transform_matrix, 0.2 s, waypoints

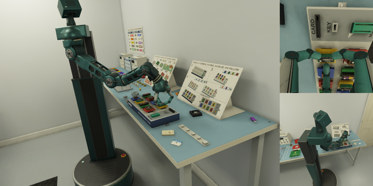R 380 519 68, -3 0 -100, -22 -98 1, 31, tips 0 -24 136, 21 12 136, -21 12 137. Base. Camera 1408 331 509, -95 6 -32, 10 99 -11
matrix: 0.976 -0.216 -0.029 0.380 -0.216 -0.976 -0.001 0.519 -0.028 0.007 -1.000 0.068; gripper: 0.031; thumb: 0.000 -0.024 0.136; index: 0.021 0.012 0.136; middle: -0.021 0.012 0.137
base: 0.000 0.000 0.000

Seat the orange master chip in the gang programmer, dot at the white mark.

matrix: 0.976 -0.216 -0.020 0.381 -0.216 -0.976 -0.003 0.520 -0.019 0.007 -1.000 0.096; gripper: 0.035; thumb: 0.000 -0.026 0.136; index: 0.023 0.013 0.136; middle: -0.023 0.013 0.136
